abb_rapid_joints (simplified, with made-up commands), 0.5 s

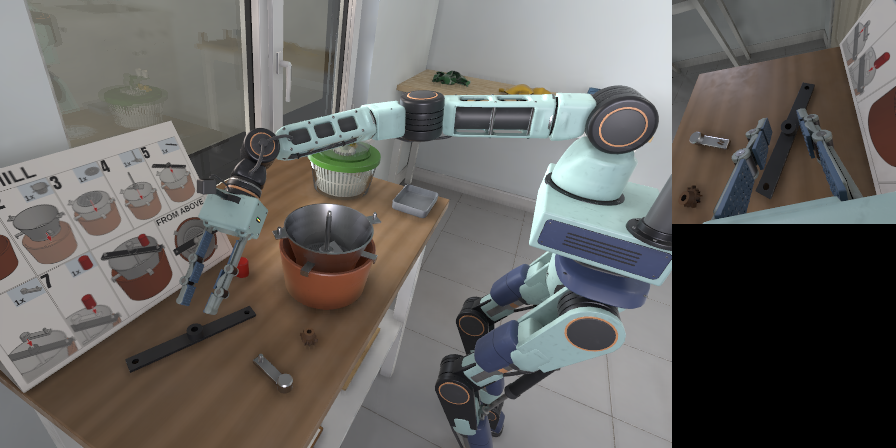R joints -7 98 87 49 127 -50 -59, 565 560 73, -11 75 -65, 99 14 -1, 40. Torso joints 377. Base. Camera 176 896 547, 35 -76 -55, -88 -46 8
MoveAbsJ [-7.1,97.9,87.2,49.4,127.2,-49.9,-59.2], v10, fine, tool0;
g_MoveTo 39.9;
Set_torso [377.4];
Set_base [0.0,0.0,0.0];

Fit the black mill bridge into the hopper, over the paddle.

MoveAbsJ [-11.4,101.6,88.1,42.4,127.5,-49.5,-63.7], v100, fine, tool0;
g_MoveTo 48.8;
Set_base [-0.1,0.2,0.0];
